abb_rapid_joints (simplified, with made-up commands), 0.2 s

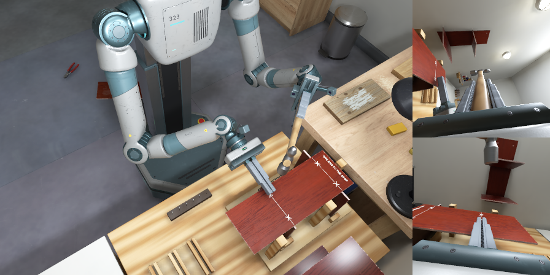R joints 25 13 -50 116 -35 -71 -126, 684 -41 1019, 98 2 -17, 1 -100 0, 3. L joints 11 10 5 125 -96 54 -131, 585 109 1175, 57 -79 25, -12 22 97, 32. Torso joints 783. Base. Camera 897 -455 1987, -43 31 -85, 54 84 3
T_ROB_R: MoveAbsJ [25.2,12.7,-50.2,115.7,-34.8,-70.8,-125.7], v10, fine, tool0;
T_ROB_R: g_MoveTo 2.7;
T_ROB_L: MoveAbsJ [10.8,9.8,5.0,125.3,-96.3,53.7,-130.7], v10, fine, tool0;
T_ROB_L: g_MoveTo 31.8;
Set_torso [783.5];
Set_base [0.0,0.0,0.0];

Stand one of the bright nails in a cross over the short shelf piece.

T_ROB_R: MoveAbsJ [24.5,12.9,-50.4,114.5,-34.8,-70.1,-125.1], v60, fine, tool0;
T_ROB_R: g_MoveTo 3.5;
T_ROB_L: MoveAbsJ [10.7,9.2,5.1,124.7,-95.1,53.1,-132.2], v20, fine, tool0;
T_ROB_L: g_MoveTo 21.7;
